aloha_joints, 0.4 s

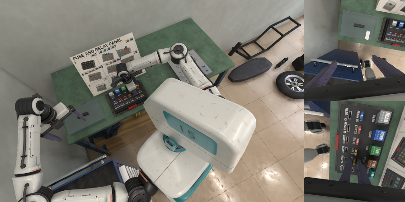R joints 101 21 -106 82 -79 85 -13, 505 -115 902, -3 -10 -99, 95 -32 0, 18. L joints 124 47 -100 86 113 -106 41, 468 283 1117, 0 0 -100, 0 -100 0, 128. Torso joints 335. Base. Camera 25 133 1822, 34 -27 -90, -71 -70 -5
[2.171, 0.820, -1.753, 1.507, 1.965, -1.855, 0.707, 1.00, 1.763, 0.358, -1.856, 1.426, -1.381, 1.484, -0.224, 0.14, 0.335, 0.000, 0.000, 0.000]

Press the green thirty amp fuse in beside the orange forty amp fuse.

[2.171, 0.820, -1.753, 1.508, 1.965, -1.855, 0.708, 1.00, 1.798, 0.388, -1.840, 1.449, -1.361, 1.520, -0.232, 0.13, 0.335, 0.000, 0.000, 0.000]
